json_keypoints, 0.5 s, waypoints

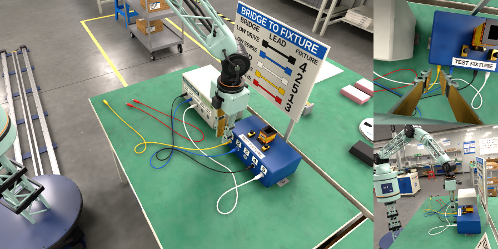R 868 473 92, 0 0 -100, 84 -54 0, 28. Base. Camera 1057 -214 841, -32 63 -71, 89 46 1
{"arm": {"points": [868.0, 472.6, 212.3, 848.4, 485.8, 92.3, 888.6, 460.1, 92.4]}, "base": [0.0, 0.0, 0.000]}

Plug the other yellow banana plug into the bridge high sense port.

{"arm": {"points": [681.3, 478.0, 226.8, 657.4, 481.2, 106.9, 704.6, 474.7, 106.8]}, "base": [0.0, 0.0, 0.001]}
